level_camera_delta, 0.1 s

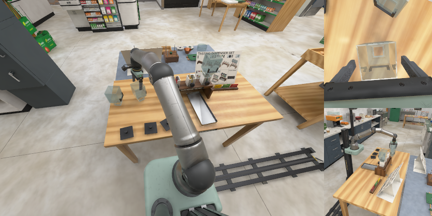R -195 562 658, -14 98 -10, -56 0 83, 108. Base. Camera 741, 0 80 60, 100 0 0

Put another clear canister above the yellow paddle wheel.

R500520500 B500500500
